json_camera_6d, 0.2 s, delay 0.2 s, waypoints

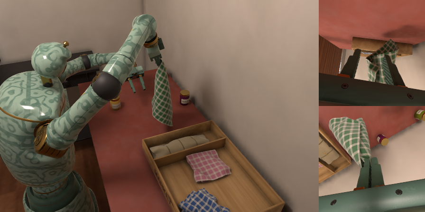R -4 -192 1141, 25 51 82, -21 -80 56, 2. L -109 -90 1404, 35 90 -26, 93 -30 22, 44. Base. Camera 906, -1 -80 -60
{"right": {"position": [-0.004, -0.192, 1.141], "rotation": [-0.946, 0.312, 0.091, -0.211, -0.802, 0.559], "gripper": 0.002}, "left": {"position": [-0.109, -0.090, 1.404], "rotation": [-0.120, 0.320, 0.940, 0.929, -0.296, 0.220], "gripper": 0.044}, "base": [0.000, 0.000, 0.000]}

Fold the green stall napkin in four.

{"right": {"position": [-0.004, -0.194, 1.144], "rotation": [-0.971, 0.223, -0.086, -0.237, -0.856, 0.459], "gripper": 0.001}, "left": {"position": [-0.109, -0.091, 1.405], "rotation": [-0.118, 0.321, 0.940, 0.928, -0.300, 0.219], "gripper": 0.044}, "base": [0.000, 0.000, 0.000]}
